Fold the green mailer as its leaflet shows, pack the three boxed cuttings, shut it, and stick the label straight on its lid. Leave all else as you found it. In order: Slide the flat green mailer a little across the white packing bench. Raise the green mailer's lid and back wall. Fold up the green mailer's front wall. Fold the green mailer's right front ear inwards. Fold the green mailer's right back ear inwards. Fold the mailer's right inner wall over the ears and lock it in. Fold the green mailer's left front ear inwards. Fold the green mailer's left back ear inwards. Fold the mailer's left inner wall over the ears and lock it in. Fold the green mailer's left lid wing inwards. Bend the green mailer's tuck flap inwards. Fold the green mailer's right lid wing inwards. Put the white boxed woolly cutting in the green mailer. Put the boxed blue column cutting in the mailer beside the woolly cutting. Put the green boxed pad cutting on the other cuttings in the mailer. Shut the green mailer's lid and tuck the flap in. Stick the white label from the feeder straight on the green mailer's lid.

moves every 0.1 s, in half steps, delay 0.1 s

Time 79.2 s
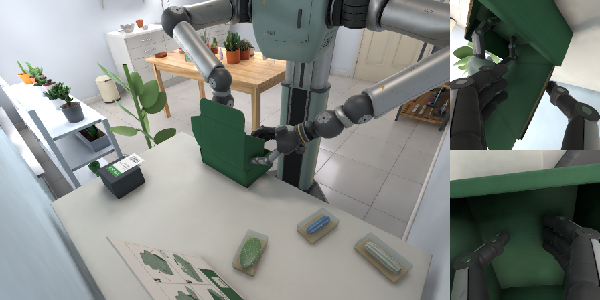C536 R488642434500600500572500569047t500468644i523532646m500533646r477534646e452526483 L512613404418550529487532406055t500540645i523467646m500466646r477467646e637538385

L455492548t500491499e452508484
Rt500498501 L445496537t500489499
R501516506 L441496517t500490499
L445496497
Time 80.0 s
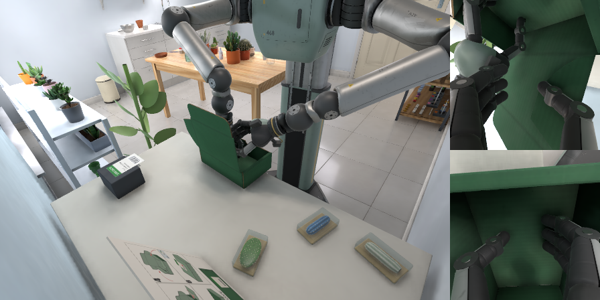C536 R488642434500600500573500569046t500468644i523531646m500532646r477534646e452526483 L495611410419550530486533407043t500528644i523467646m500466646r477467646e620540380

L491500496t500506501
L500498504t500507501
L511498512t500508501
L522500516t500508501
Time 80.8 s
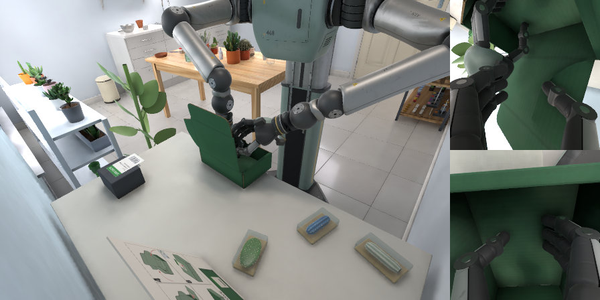C536 R488642434500600500573500569046t500468644i523531646m500532646r477534646e452526483 L500611413418550529486532406051t500536645i523467646m500466646r477467646e625540381

L545500488e539482509
L539498475t500501500e538490512
L534500465t500499500e531494511
L524500459t500497500
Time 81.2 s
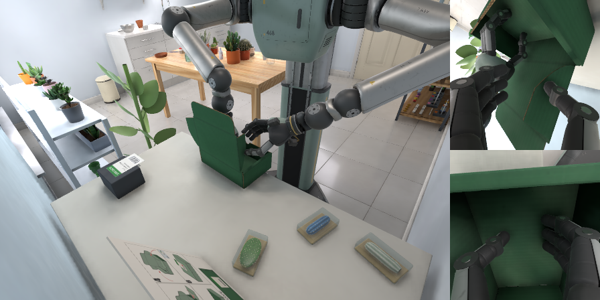C536 R488642434500600500573500569046t500468644i523531646m500532646r477534646e452526483 L509611410418550529486533406053t500538645i523467646m500466646r477467646e634538384

L511500461
L503500476
hold
hold
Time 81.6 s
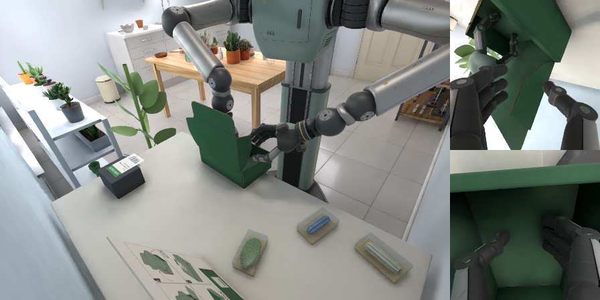C536 R488642434500600500573500569046t500468644i523531646m500532646r477534646e452526483 L513611402418550530486533407051t500536645i523467646m500466646r477467646e637536385

hold
R501494506 L535496473
R500468509 L572496452502500495500
R500436509t500498500i500501500r500499500 L582500480510502479500
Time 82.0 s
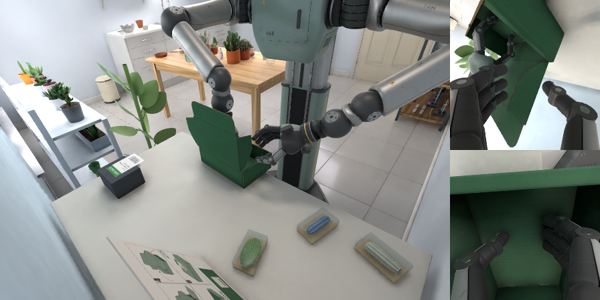C536 R488641434500600500573500569048t500467645i523532647m500533647r477534646e452526483 L518611398419550529487533407051t500535645i523467646m500466646r477467646e640536386

R500416513 L570506531519502463500
R499428516e492448515 L538506552517500464500
R497466513e498476505 L508504534508500480500
Re500496500 L497502513
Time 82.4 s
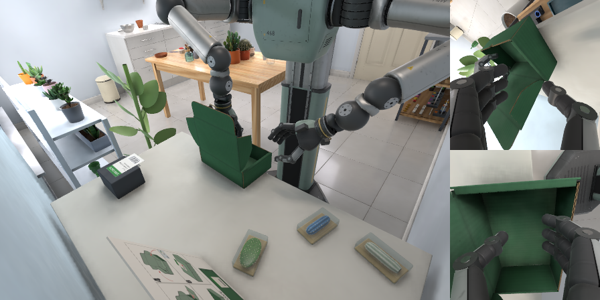C536 R488626437500600500573500569050t500465645i523533647m500533647r477533646e449516487 L530612403431563536494545411051t500535645i523467646m500466646r477467646e647532389

R500502500
hold
hold
hold
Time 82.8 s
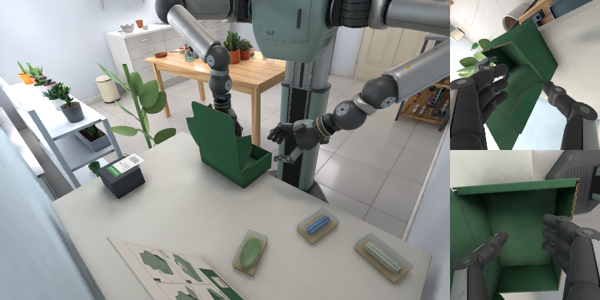C536 R488626436500600500573500569050t500465645i523533647m500533647r477533646e449515487 L530613403432563537495546411051t500535645i523467646m500466646r477467646e646532389

hold
R497474513 L497498533504498487500
R497448524 L492498563508494476500
R497432538 L471498580507486470500
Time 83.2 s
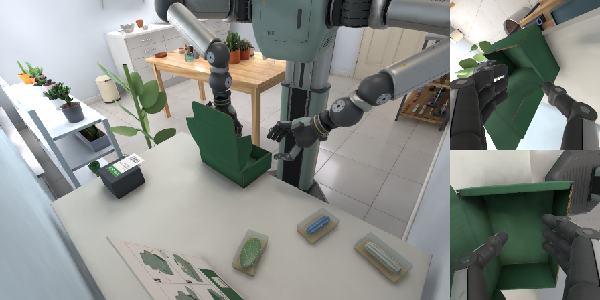C536 R488622438500600500573500569050t500465645i523533647m500533647r477533646e448514488 L530613407436567537499548412051t500535645i523467646m500466646r477467646e645532388

R499432546499504498500 L453502583502480465500
R499448537496522488500 L436510576496474466500e372496453
R500466522495542473500 L424520562492470471500
R501474515494550467500 L423536542484464472500
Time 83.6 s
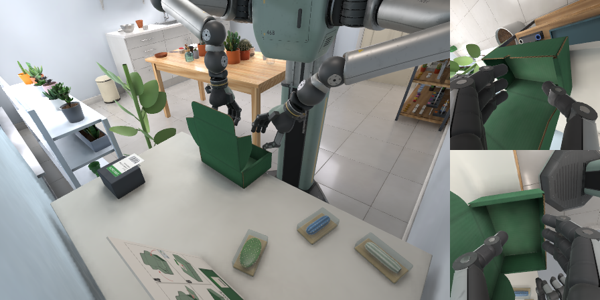C536 R488609446506600498580496560050t500465645i523533647m500533647r477533646e443507499 L519615423448581528525546415051t500535645i523467646m500466646r477467646e626531381

R502474512496552466500 L425550525478458475500
R502472512499552467500e466520578 L438560511474456480500
R498470514500550466500 L454566499471458483500
R496468513502548465500 L465572489475470490500e380530537
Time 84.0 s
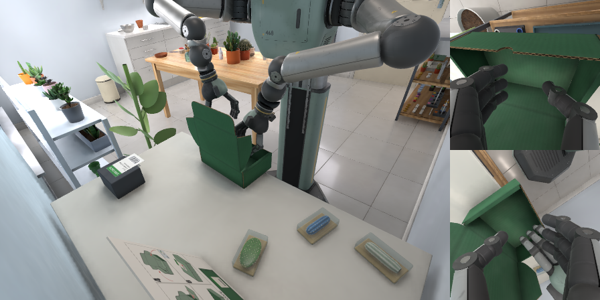C536 R488604448529595488593475525050t500465645i523533647m500533647r477533646e433511516 L504627426459591499557524421051t500535645i523467646m500466646r477467646e588534379

R493468513504550464500 L472576485483480493500
R491468509506548463500 L487556489492490497500
R488468508508548462500 L501532497
R486468507510546463500 L504516500
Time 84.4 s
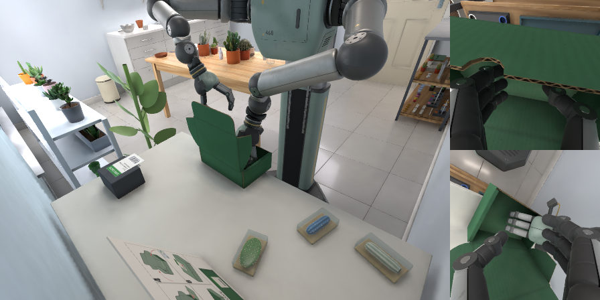C536 R486597450547585477586449490050t500465645i523533647m500533647r477533646e429517535 L499641423465592484567513427051t500535645i523467646m500466646r477467646e570541385

R482470509514544461500 L503518501
R477472507515542459500
R472472503514540457500
R469472500516538456500
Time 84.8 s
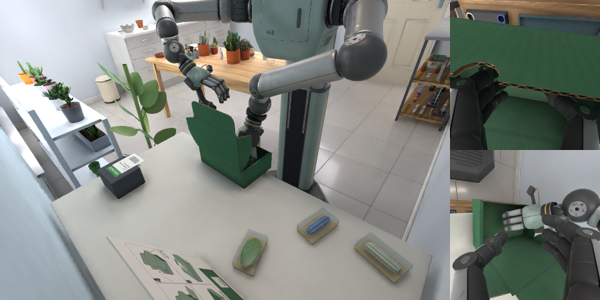C536 R482590452562571466558430459050t500465645i523533647m500533647r477533646e428523550 L499641423465592483567512427049t500534644i523467646m500466646r477467646e570542386

R466474500520538456500e507514539
R463478494520536456500 Lt500501502i500500501
R462482488519534454500
R462488483522532451500 Lt500502502
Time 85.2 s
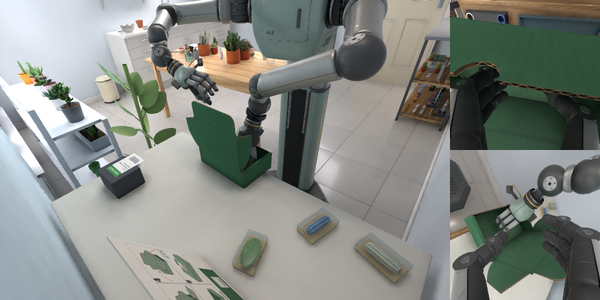C536 R474584451572554456518424437050t500465645i523533647m500533647r477533646e430527559 L499641423465592483567512427049t500534644i523467646m500466646r477467646e570542386

R462494479522530451500
R462500475522528451500
R465506475522526451500
R469510475524524450500
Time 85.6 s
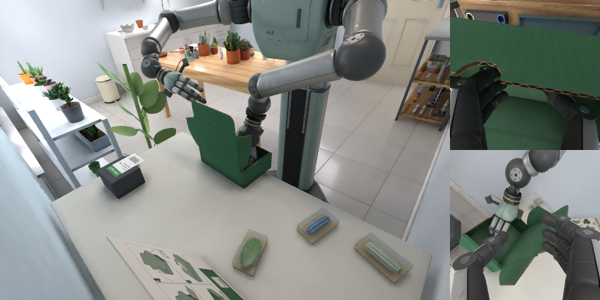C536 R465583446578533447476438426050t500465645i523533647m500533647r477533646e430534561 L499641423465592483568512427050t500534645i523467646m500466646r477467646e569542386

R470512473524520450500
R467514463518516457500
R471514452514514466500 Li500499501
R492512454506508481500
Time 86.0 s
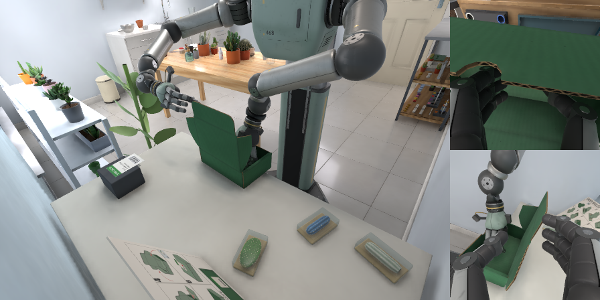C536 R458585439578515440448463423050t500465645i523533647m500533647r477533646e431544557 L499641423465592483568512427050t500534645i523468646m500466646r477467646e569542386

R514512461 Lt500502502
R523516466499502503500
R523520470498502505500e500508473
R518520477e500504478
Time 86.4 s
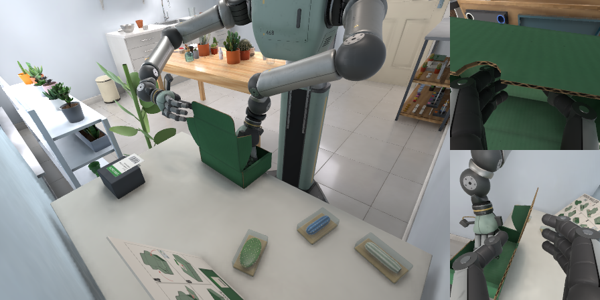C536 R460589431577512438444466424050t500465645i523533647m500533647r477533646e432549550 L499641423465592483568512427050t500534645i523467647m500466646r477467646e569542386

R511516486499500503500 Lt500503501
R505510493 Li500498500
hold
hold
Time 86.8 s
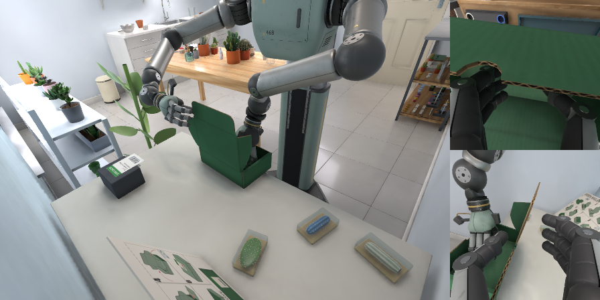C536 R462592428577513438445465424050t500465645i523533647m500533647r477533646e432550546 L499641423465592483568512427050t500534645i523467647m500466646r477467646e569542386

hold
R483502480505498493500t500503500i500497500m500496500r500497501
R465508462510498484500t500507500i500493500m500493500r500494501
R459512456512498480500t500510500i500490500m500490500r500491500 L503518501t500503501
R463516463511500483500t500499500i500489500m500489500r500489500 Li500498501
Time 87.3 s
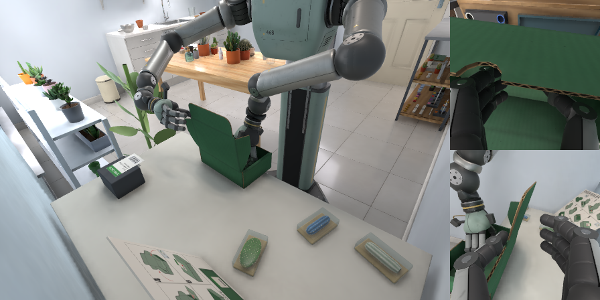C536 R457593423579510439443473422042t500468645i523529647m500528647r477530647e432552540 L499641423465592482568512427050t500534645i523467646m500466646r477467646e569542386

R480510479505500493500i500495500m500495500r500494500 Lt500504501
R495504496498500505500i500495500m500496500r500495500
R505498504485500523500t500506499i500499499m500499499r500499499
R506492508475500538500t500515497i500496498m500496498r500496498
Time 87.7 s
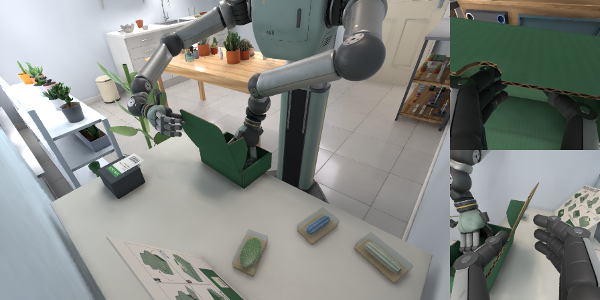C536 R453594420579509440443475421037t500466645i523520647m500521647r477521647e433553532 L499641423465592483568512427050t500535645i523468646m500466646r477467646e569542386

R508488507469500545500t500523494i500493497m500492497r500493497 Li500497501
R511490508468500548500t500524492i500491497m500490497r500491497
R511490508465500554500t500519493m500493498
R511490508461500560500t500517494i500487497m500494499r500494499e491458539 Lt500503502i500497501
